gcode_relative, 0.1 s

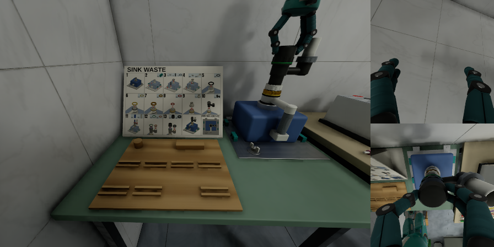R 456 -551 308, 1 -1 -100, -46 -89 0, 46, tips 0 -32 144, 12 32 146, -12 31 146. L 355 37 901, 91 40 -10, 0 -23 -97, 126, tips 0 75 145, 12 -74 147, -12 -74 147. Base. Head -27 29. Camera 185 -40 286, 78 -40 -48, -46 -89 0

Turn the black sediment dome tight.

T1 G91 G1 X0.3 Y0.2 Z6.3 A-0.2 B-0.4 C1.4 S31.4
T2 G91 G1 X0.4 Y0.0 Z-0.5
